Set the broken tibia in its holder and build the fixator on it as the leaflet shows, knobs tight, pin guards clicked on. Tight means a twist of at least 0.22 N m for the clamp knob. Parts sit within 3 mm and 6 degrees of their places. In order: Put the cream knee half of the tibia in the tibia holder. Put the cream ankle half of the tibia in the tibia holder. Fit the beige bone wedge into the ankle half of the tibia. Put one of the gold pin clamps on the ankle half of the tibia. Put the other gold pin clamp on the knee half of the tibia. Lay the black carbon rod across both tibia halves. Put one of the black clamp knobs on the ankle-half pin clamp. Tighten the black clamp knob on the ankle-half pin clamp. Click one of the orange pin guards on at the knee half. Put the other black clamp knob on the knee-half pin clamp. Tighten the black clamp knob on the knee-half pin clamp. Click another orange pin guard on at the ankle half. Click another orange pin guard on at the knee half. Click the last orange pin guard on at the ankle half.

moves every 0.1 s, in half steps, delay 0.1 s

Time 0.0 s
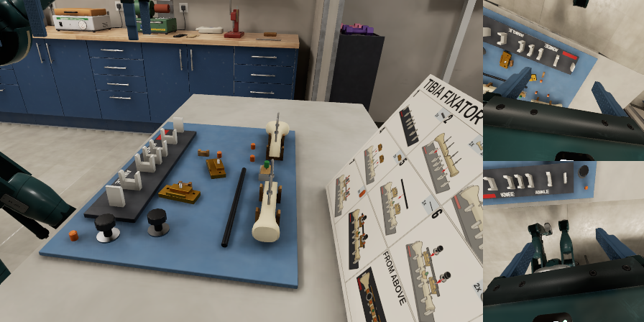C528 R414515377500600501503501400110e372474317 L441521447500600500497500600110e391478502

hold
B505501497
B517503489
B532505478
B544506469
B552507464
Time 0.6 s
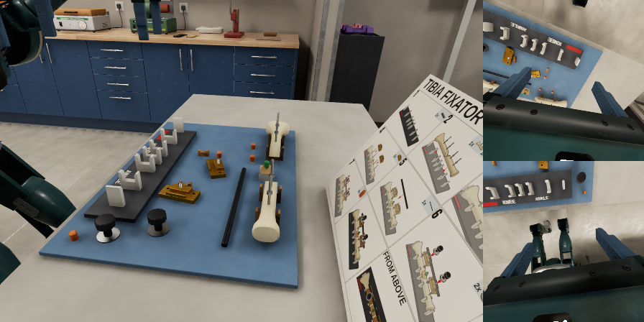C528 R421514375500600501498501400110e375474316 L451521443500600500501500600110e401478501

B553507463
B549507467
B539505473
B524503483
B509501493
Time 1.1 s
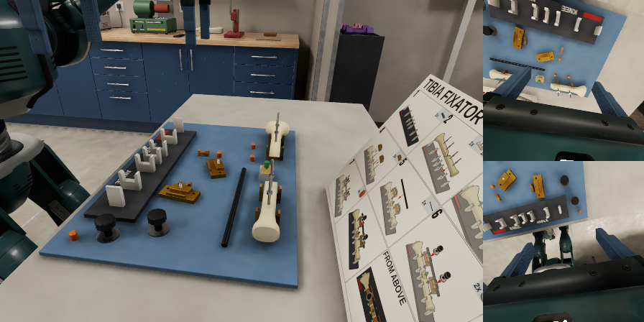C528 R441515366500600501486501401110e388474314 L480522430500600500514500599110e437478493

hold
hold
hold
hold
hold
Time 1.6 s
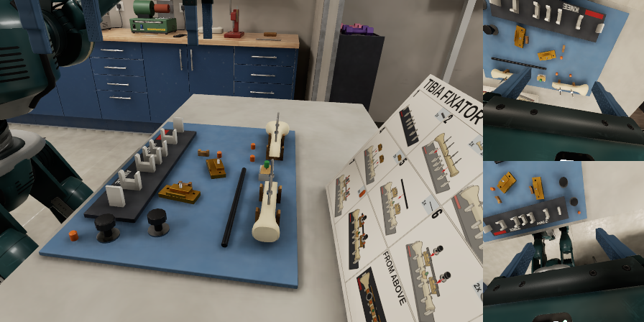C528 R441515366500600501486501401110e389474313 L480521429500600500514500599110e440478492

hold
E503501
E519509
E543521
E559529
E554527
hold
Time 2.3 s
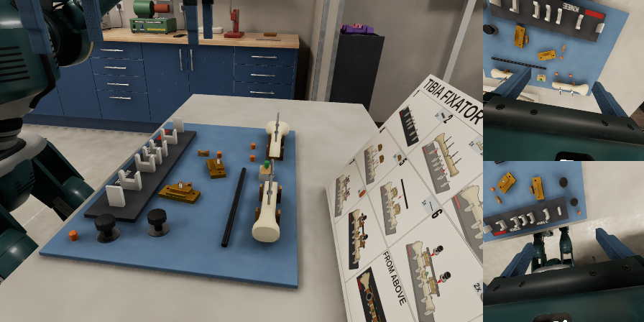C528 R441515366500600501486501401110e389474313 L480521429500600500514500599110e440478492

hold
hold
hold
hold
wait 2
R516500502500500498475 L512502502500500498475
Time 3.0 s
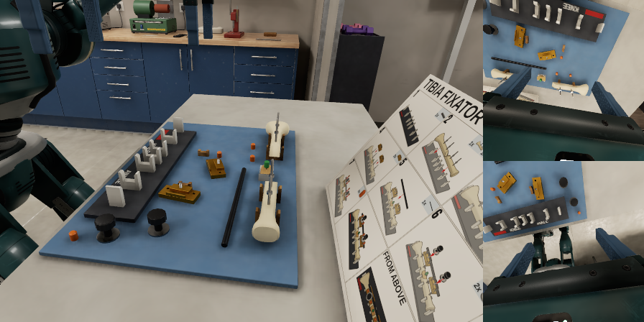C528 R441515366500600501486501401110e389474313 L480521429500600500514500599110e440478492

R535504503 L525506505499500496500
R559522504499500496500 L544524508497500494500
R581542505499500494500e543508522 L558542510495500493500
R598558509499500492500e554512529 L573560514495500491500
R606566509499500490500e563520532 L583570517495498491500
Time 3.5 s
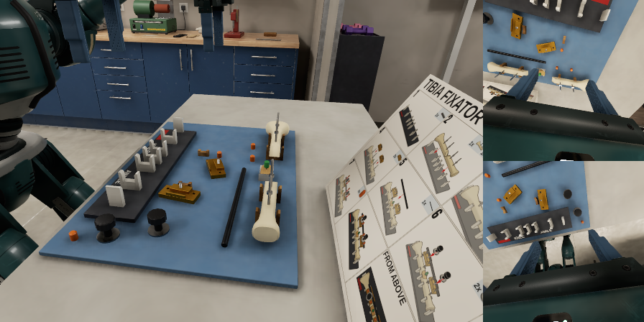C528 R453519367503600501486501401085e396475317 L488526431504600498514502599085e442481492

R612568509499498490500e565526535 L585574516494498489500
R614570508501498490500e566532541 L585576516496500488500
R612570509500500488500 L585574516496500488500
R612568509498500488500 L581572513494500489500
R612568509498500488500 L566564511495500491500
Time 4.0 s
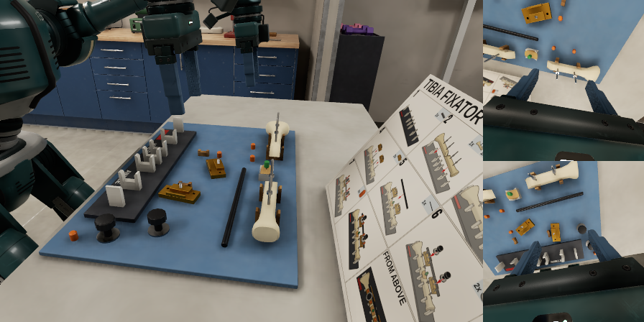C528 R483538369511599500486502401085e415483328 L511546435513599494514504599085e449494490

R608568509499500490500 L552554509497498492500
R596562507499498490500 L533540506499498494500
R578556507499498490500 L518526501499500496500
R551544505 L508512501
R529530502
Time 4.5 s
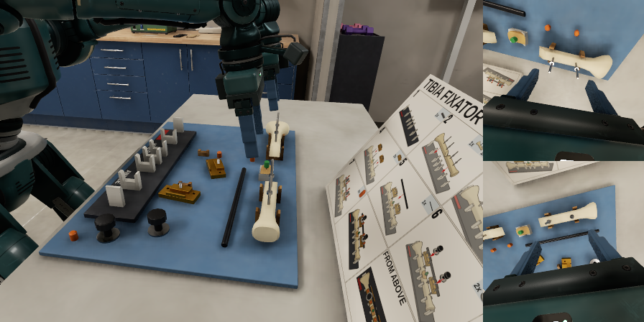C528 R510555371519598499487501401085e430498343 L524560438519598491513506599085e452504487

R514514500
hold
hold
hold
R502514500500502498500 L502514500
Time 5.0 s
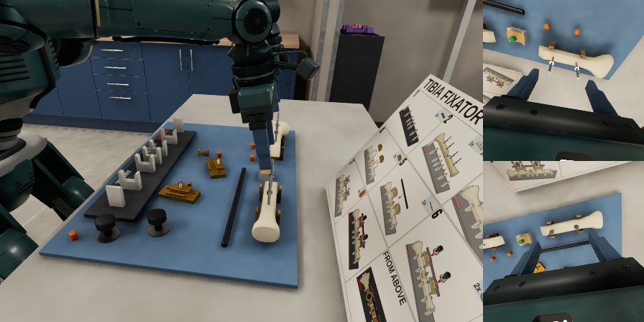C528 R514559371520598499487501401085e433502347 L524560438519598491514506599085e452504487

R506532501 L506532499
R510546501 L508546497
R512550498 L510550497
R510542499 L508542497
R506528499 L506528497
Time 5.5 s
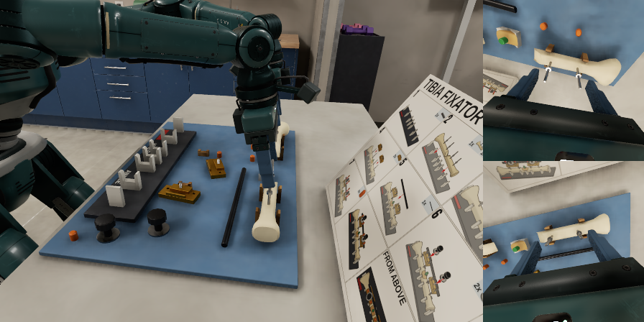C528 R516569371521598499486501401085e434507348 L526570437519598491514506599085e454509485

R502512500
L500504500
R500500500 L500500500
R500500500500500500467 L500500500500500500467
R500502500 L502500500
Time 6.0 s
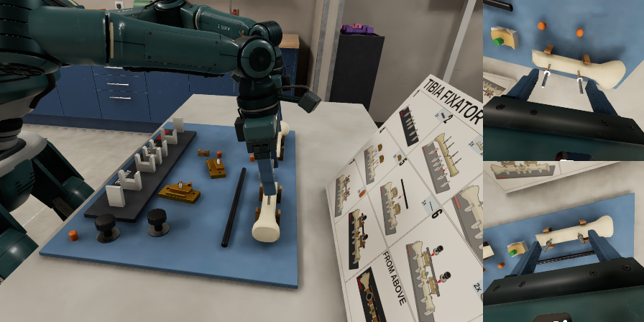C528 R517572371521598498486501401085e435509348 L526573437519598491514506599083e454511484

hold
hold
hold
hold
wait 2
L498484500
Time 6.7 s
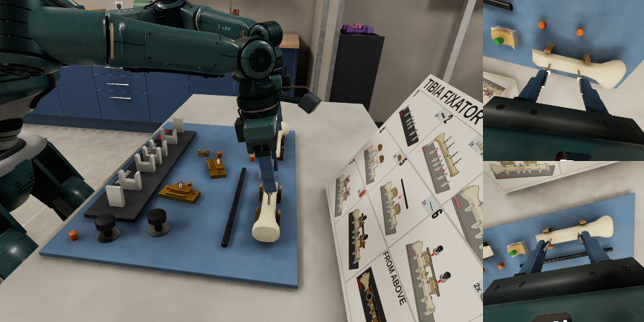C528 R517572371521598498486501401064e435509348 L526573437519598491514506599064e454511484

L492464499
L471444498e487452526
L443436496502500500500
L412448494
L390468491504500501500
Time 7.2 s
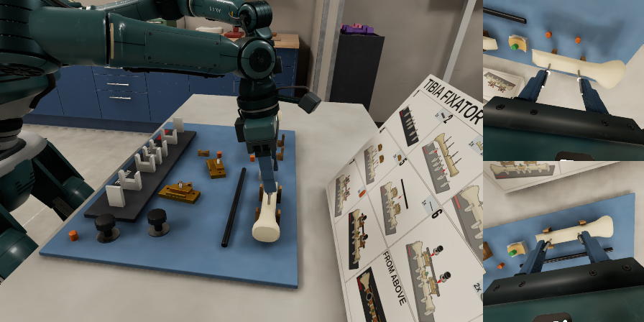C528 R517572371521598498486501401064e435509348 L518561436520598492514506599064e452502489

L378482491504500501500
L373486489504500501500
L373490489e470458534
L373490489504500501500
L373490489
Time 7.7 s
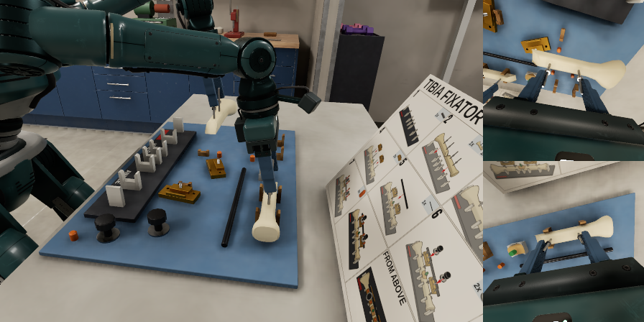C528 R517572371521598498486501401064e435509348 L481556433520598495513503599064e442487505

L377490489504500499500
L389498489e483470494
L408506493504500501500e487472492
L439514494
L467518496
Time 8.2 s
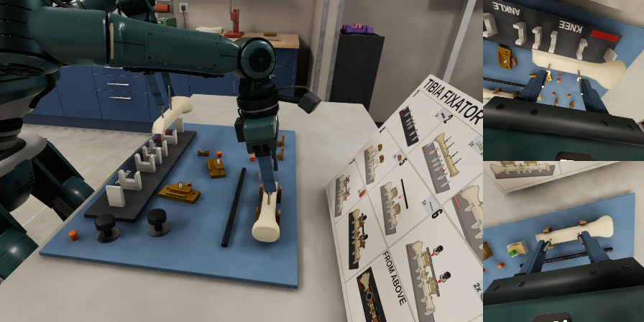C528 R517572371521598498486501401064e435509348 L455556431520598497513500599064e438481505

L488512498
hold
L500500500
hold
L500502500
L500512500
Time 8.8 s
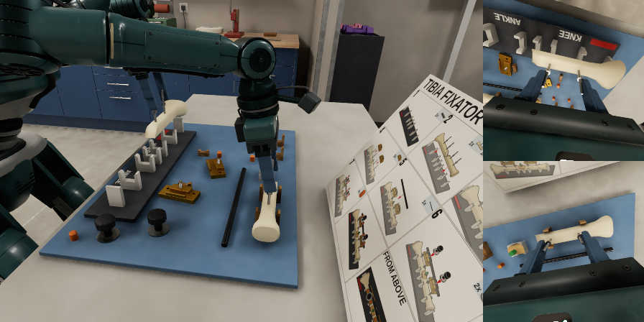C528 R517572371521598498486501401064e435509348 L452558431520598497513500599064e439481504

L500522500
L500530500
L500532500
L500530500
L500528500
